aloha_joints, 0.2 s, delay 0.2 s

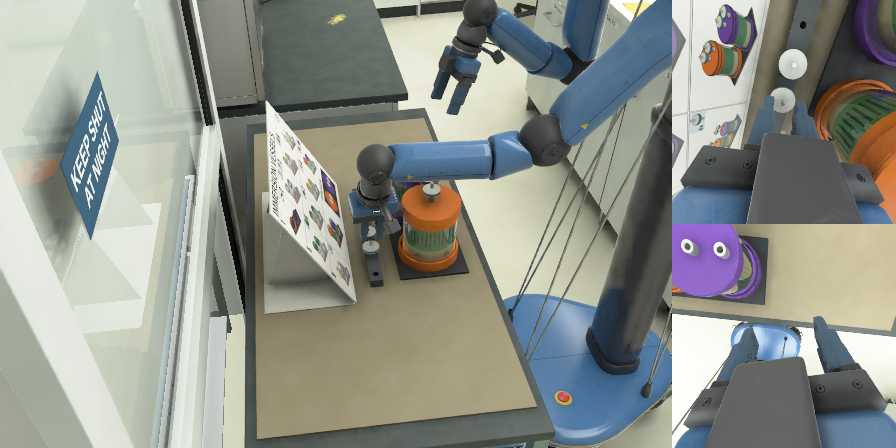R joints -9 -7 138 2 -112 -6, 405 -158 219, 32 8 -95, 27 -96 1, 70. L joints -3 32 60 14 -90 -81, 628 137 86, 2 -24 -97, -100 -10 0, 25. Torso joints 832. Base. Camera 765 1216 1026, -4 -77 -64, -99 10 -5
[-0.048, 0.562, 1.045, 0.237, -1.571, -1.420, 0.26, -0.153, -0.123, 2.401, 0.034, -1.946, -0.106, 0.74, 0.832, 0.000, 0.000, 0.000]

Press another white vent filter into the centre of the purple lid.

[-0.049, 0.572, 0.970, 0.237, -1.507, -1.434, 0.26, -0.153, -0.124, 2.402, 0.034, -1.946, -0.106, 0.74, 0.832, 0.000, 0.000, 0.000]
